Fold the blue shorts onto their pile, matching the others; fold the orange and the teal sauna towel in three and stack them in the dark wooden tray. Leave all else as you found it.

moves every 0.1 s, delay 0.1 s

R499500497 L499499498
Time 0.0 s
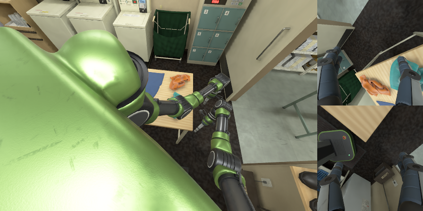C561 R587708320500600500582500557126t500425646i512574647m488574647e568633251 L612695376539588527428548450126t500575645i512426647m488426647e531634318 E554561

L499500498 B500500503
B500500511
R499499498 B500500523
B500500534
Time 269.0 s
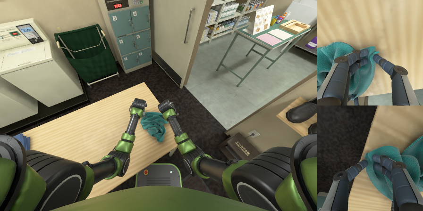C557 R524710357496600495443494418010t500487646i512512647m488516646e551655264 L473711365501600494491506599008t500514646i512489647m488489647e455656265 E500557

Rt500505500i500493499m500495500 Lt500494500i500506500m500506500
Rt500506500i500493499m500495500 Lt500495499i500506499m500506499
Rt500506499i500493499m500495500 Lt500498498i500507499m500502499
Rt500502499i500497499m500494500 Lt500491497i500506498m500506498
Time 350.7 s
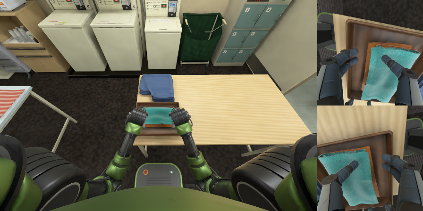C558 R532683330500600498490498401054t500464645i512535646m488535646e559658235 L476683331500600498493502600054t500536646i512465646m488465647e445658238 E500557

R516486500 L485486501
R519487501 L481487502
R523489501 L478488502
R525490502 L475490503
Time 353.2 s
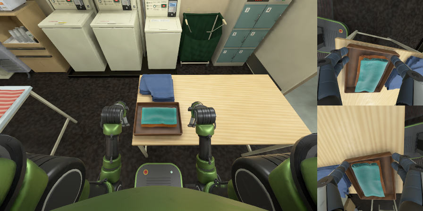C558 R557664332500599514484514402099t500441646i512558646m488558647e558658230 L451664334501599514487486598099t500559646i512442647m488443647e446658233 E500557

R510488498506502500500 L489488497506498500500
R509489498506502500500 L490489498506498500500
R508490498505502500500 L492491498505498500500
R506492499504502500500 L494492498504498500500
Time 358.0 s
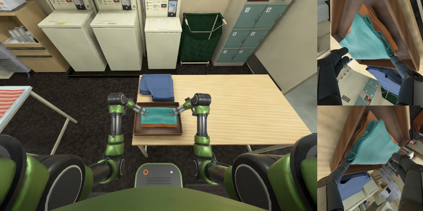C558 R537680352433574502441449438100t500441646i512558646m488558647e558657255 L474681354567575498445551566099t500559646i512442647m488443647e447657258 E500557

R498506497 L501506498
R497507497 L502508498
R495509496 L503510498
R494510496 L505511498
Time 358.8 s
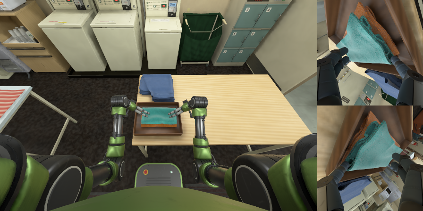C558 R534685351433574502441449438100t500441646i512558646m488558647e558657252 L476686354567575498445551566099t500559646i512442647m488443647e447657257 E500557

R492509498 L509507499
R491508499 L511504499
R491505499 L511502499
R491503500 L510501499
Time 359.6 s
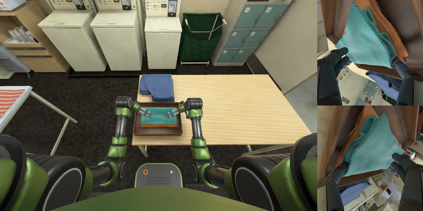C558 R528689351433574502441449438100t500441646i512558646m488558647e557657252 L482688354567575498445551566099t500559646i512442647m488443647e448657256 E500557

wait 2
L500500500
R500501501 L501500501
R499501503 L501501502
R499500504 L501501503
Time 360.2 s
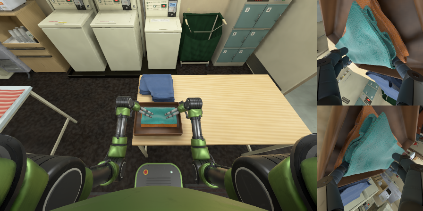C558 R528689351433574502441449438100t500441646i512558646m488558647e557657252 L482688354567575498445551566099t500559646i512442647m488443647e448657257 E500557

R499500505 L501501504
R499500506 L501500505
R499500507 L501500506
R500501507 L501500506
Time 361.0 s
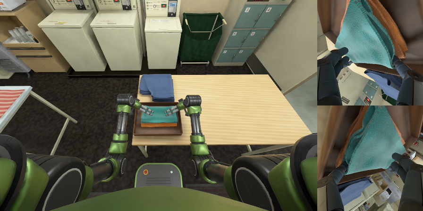C558 R528689356433574502441449438100t500441646i512558646m488558647e557657257 L483688358567575498445551566099t500559646i512442647m488443647e448656261 E500557

R500500507 L500501505
R500500506 L500500505
R500501504 L500500504
L500501503
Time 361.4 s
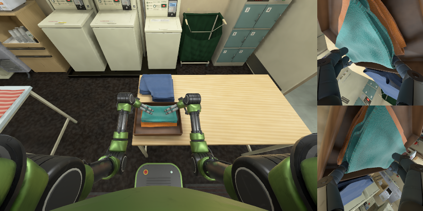C558 R528689359433574502441449438100t500441646i512558646m488558647e557656260 L483688361567575498445551566099t500559646i512442647m488443647e449656263 E500557

R500500501
hold
hold
hold
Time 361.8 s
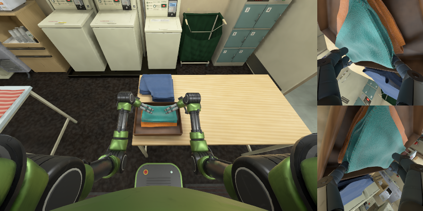C558 R528688360433574502441449438100t500441646i512558646m488558647e557656261 L483688362567575498445551566099t500559646i512442647m488443647e449656264 E500557

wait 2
R501501498 L499500498
R503501498 L497500498
R505500498 L494500498
R507499497 L492500497
R509498497 L490500497
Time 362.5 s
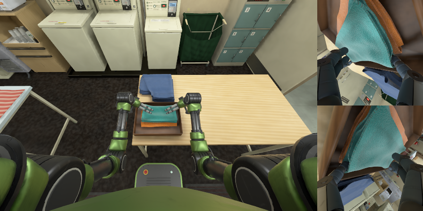C558 R529688360433574502441449438100t500441646i512558646m488558647e557656260 L482688362567575498445551566099t500559646i512442647m488443647e449656264 E500557

R510497496 L489499497
R510495496 L488497497
R509493496 L489496497
R509492497 L490494496
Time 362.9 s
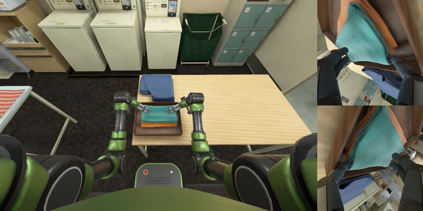C558 R532687359433574502441449438099t500441646i512558646m488558647e558656260 L478687361567574498445551566099t500559646i512442647m488443647e448656263 E500557

R508491496 L492492496
R507490496 L493490496
R507490495 L494489496
R507490495 L494488495
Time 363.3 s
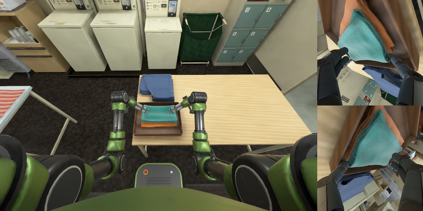C558 R535684358433574502441449438100t500441646i512558646m488558647e558656260 L475685360567575498445551566099t500559646i512442647m488443647e447656263 E500557

R506490494 L494489495
R505491494 L495490494
R505491493 L495490493
R505491492 L496491492
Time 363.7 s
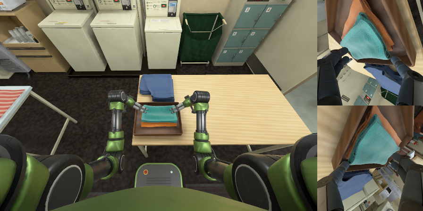C558 R537680357433574502441449438100t500441646i512558646m488558647e559656259 L473680359567575498445551566099t500559646i512442647m488443647e447656263 E500557

R505491491 L496491492
R505491491 L496492491
R504492490 L496492490
R503493491 L496493491
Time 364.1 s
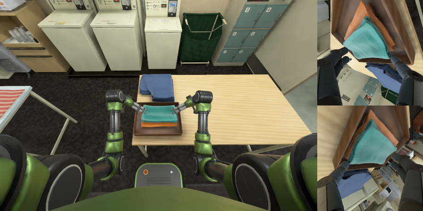C558 R539677354433574502441449438100t500441646i512558646m488558647e559656258 L471677356567575498445551566099t500559646i512442647m488443647e446656262 E500557

R503494491 L497494491
R502495493 L498495492
R502497494 L499497494
R501498496
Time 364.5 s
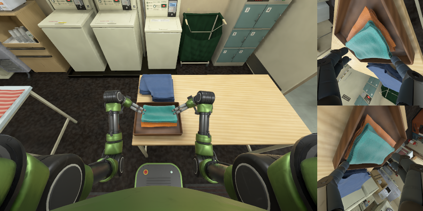C558 R540674351433574502441449438100t500441646i512558646m488558647e559657257 L470675354567575498445551566099t500559646i512442647m488443647e446656260 E500557

hold
L500500498
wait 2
R501499497501499499500 L498499497501501501500
R503498495503498497500 L496497496502502503500
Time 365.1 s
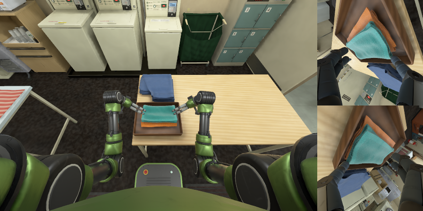C558 R540674351433574502441449438100t500441646i512558646m488558647e559657256 L470675353567575498445551566099t500559646i512442647m488443647e446656260 E500557

R506495493504497494500 L493495494504503506500
R508493492505496492500 L491493492506505508500
R510491490507494490500 L489491489507506510500
R512490488508493488500 L488490488508507511500
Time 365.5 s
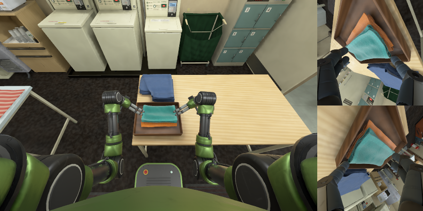C558 R542672349439579503440456433100t500441646i512558646m488558647e559657255 L467673352561579499445543571099t500559646i512442647m488443647e446657258 E500557

R513489487509492487500 L487489487509507512500
R513489487509492487500 L486488487509508513500
R513489487508493487500 L486488487509508513500
R513489488508493487500 L486489487509508513500
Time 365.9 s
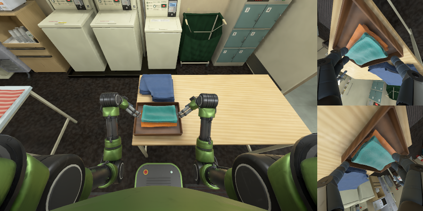C558 R547668345452587507441473424100t500441646i512558646m488558647e558658251 L462669348549587503447527580099t500559646i512442647m488443647e447657254 E500557

R513490487508493487500 L486489487509507512500
R513490487509492487500 L486489487509507512500
R513490487509492487500 L486489487509507512500
R512489487509492487500 L486489487509508513500
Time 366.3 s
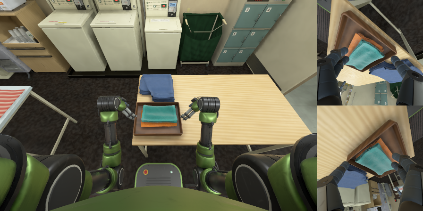C558 R552664341465593512445490417100t500441646i512558646m488558647e558658245 L457664344536593510451510587099t500559646i512442647m488443647e447658249 E500557

R512489487509493487500 L486489487509508513500
R513490487508493487500 L486489487509508513500
R512491488507493489500 L488491487508507511500
R511492489507494490500 L489492489507506510500
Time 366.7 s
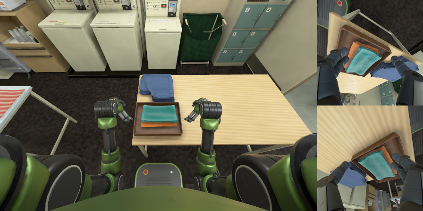C558 R556660337479596519453507412100t500441646i512558646m488558647e557658238 L452660340523596518460493591099t500559646i512442647m488443647e447658242 E500557

R508494492506495492500 L491494491506504508500
R506497493504497494500 L494496494505503506500
R503498496 L497498496
hold
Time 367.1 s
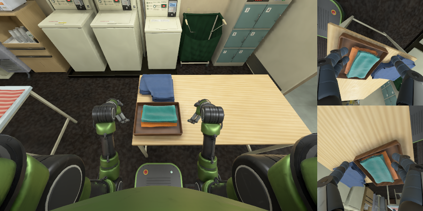C558 R559658335487596524459517410100t500441646i512558646m488558647e557658233 L448658338515596523466483592099t500559646i512442647m488443647e447658236 E500557

hold
hold
L500501498
hold
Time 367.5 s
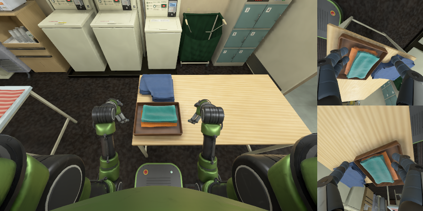C558 R560658335487596524459517410100t500441646i512558646m488558647e557658232 L448658338514596524466482592099t500559646i512442647m488443647e447658235 E500557

hold
hold
hold
hold
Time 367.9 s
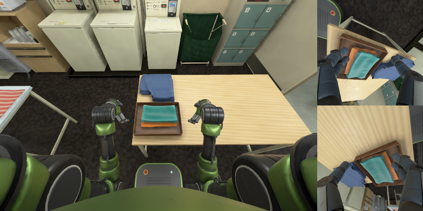C558 R560658335487596524459517410100t500441646i512558646m488558647e557658232 L448658338514596524466482592099t500559646i512442647m488443647e447658235 E500557

done
